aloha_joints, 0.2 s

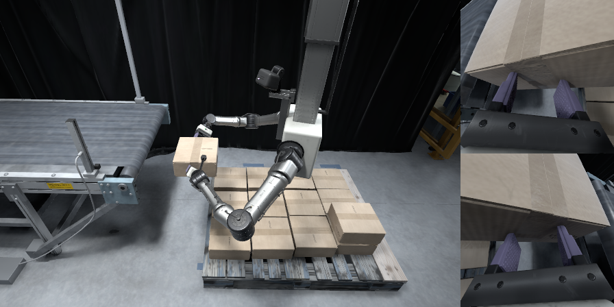R joints 56 28 -50 85 104 -60 89, 601 -48 703, 7 90 -44, 79 21 57, 60. L joints 49 66 -58 115 95 -28 117, 525 232 702, 51 -74 -43, -79 -22 -57, 60. Torso joints 26. Base. Camera 65 1203 1621, 21 -77 -60, -96 -27 2
[0.852, 1.155, -1.007, 2.010, 1.651, -0.496, 2.042, 0.64, 0.970, 0.496, -0.881, 1.478, 1.807, -1.045, 1.560, 0.64, 0.026, 0.000, 0.000, 0.000]

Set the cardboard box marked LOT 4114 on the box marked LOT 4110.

[0.762, 1.194, -1.039, 2.049, 1.673, -0.399, 1.957, 0.64, 0.888, 0.485, -0.918, 1.568, 1.745, -0.958, 1.589, 0.64, 0.026, 0.000, 0.000, 0.000]
